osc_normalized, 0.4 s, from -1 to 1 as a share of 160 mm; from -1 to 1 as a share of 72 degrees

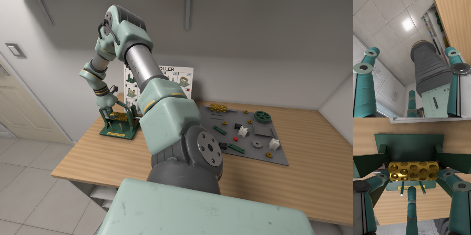R 449 -558 99, -8 -4 -100, -85 52 5, 67, tips 0 -59 146, 55 35 147, -1 0 135. L 453 11 433, 0 0 -100, 0 -100 0, 142, tips 0 82 147, 71 -41 147, -71 -41 147. Base. Head -80 42. Camera 42 -87 582, 13 -73 -67, -98 -18 0

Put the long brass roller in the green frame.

[-0.005, -0.003, -0.012, 0.002, -0.038, 0.000, 0.27, 0.000, 0.000, 0.000, 0.000, 0.000, 0.000, 0.000, 0.000, 0.000, 0.000, 0.000, 0.000, 0.000, 0.000, 0.000, -1.00, 0.000, 0.000, 0.000, 0.000, 0.000, 0.000, 0.000, 0.000, 0.000, 0.000, 0.000, 0.000, 0.000, 0.000]
